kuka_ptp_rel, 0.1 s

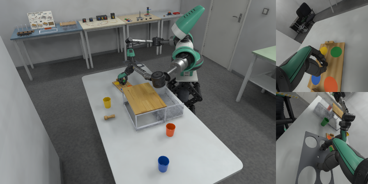R joints 77 28 -61 76 105 -90 -66, 501 -57 121, -1 1 -100, -36 93 1, 52, tips 15 12 125, 23 74 125, 6 83 125, -10 42 56, -22 42 51. L joints 77 57 -83 106 51 -59 52, 547 191 34, 0 -1 -100, -99 12 0, 14, tips 14 -30 124, 24 -59 125, 6 -59 125, -10 -43 56, -22 -42 51. Torso joints 291. Base. Camera 156 1519 930, 15 -79 -59, -98 -17 -2

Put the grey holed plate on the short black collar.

R: GRIP(37.4)
L: PTP_REL {A1 -0.40, A2 -0.22, A3 -0.05, A4 2.24, A5 -1.43, A6 -1.40, A7 2.27}
L: GRIP(0.0)
